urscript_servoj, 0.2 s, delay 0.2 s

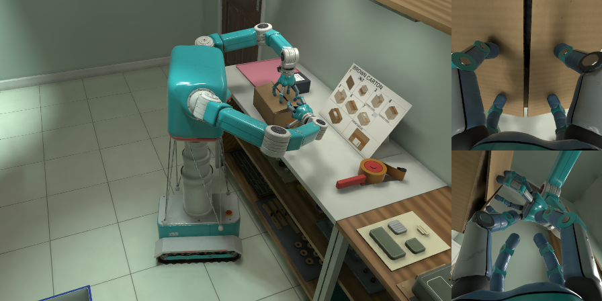R joints 75 62 -80 93 7 59 87, 447 -98 189, -24 97 -1, 25 7 97, 31, tips 0 -22 124, 22 0 123, 0 22 123, -22 0 123. L joints 96 38 -73 97 98 -91 -41, 441 66 130, 1 0 -100, 50 86 0, 86, tips 0 49 123, 49 0 123, 0 -51 123, -51 0 123. Torso joints 354. Base. Camera 20 -1609 1112, 6 79 -61, 100 -6 2
servoj([1.3041, 1.0813, -1.4039, 1.6239, 0.1291, 1.0229, 1.5156]) # right
rq_move(193) # right
set_thumb([0.000, -0.022, 0.124]) # right
set_index([0.022, 0.000, 0.123]) # right
set_middle([0.000, 0.022, 0.123]) # right
set_ring([-0.022, 0.000, 0.123]) # right
servoj([1.6734, 0.6616, -1.2659, 1.6988, 1.7050, -1.5828, -0.7126]) # left
rq_move(81) # left
set_thumb([0.000, 0.049, 0.123]) # left
set_index([0.049, 0.000, 0.123]) # left
set_middle([0.000, -0.051, 0.123]) # left
set_ring([-0.051, 0.000, 0.123]) # left
set_torso([0.354])
set_base([0.000, 0.000, 0.0000])

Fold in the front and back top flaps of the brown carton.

servoj([1.3530, 1.1492, -1.3837, 1.6138, 0.1428, 1.0874, 1.5869]) # right
set_middle([0.000, 0.022, 0.124]) # right
servoj([1.6404, 0.6599, -1.2848, 1.7120, 1.6758, -1.5578, -0.7107]) # left
rq_move(74) # left
set_thumb([0.000, 0.051, 0.123]) # left
set_index([0.052, 0.000, 0.124]) # left
set_ring([-0.050, 0.000, 0.124]) # left
set_base([0.000, 0.000, 0.0002])
